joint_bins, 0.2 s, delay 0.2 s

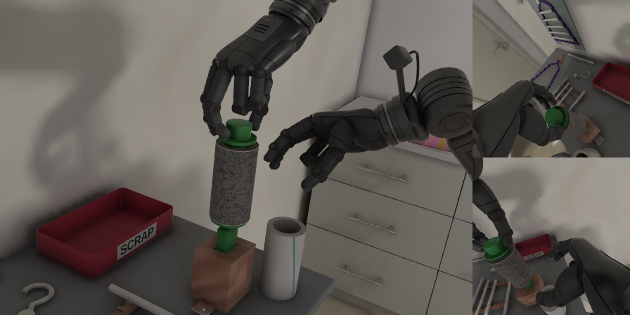R joints 36 19 -46 127 4 -83 99, 478 4 888, 32 67 -67, 90 -43 0, 69, tips 15 5 125, 24 89 126, 6 89 125, -10 40 66, -22 39 60. L joints 125 7 -120 84 -80 99 -40, 520 90 963, 0 0 -100, -26 -97 0, 40, tips 15 -19 125, 24 -74 126, 6 -74 125, -10 -40 66, -21 -39 60. Torso joints 226. Base. Camera 163 641 1188, 50 -78 -38, -82 -57 10

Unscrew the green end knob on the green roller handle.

128 128 128 128 128 128 128 183 128 128 128 128 128 128 128 128 128 128 128 128 128 128 128 130 154 130 157 97 91 72 106 128 128 128 128 128 128 128 128 128 128 128 128 128 128 128 128 128 128 128
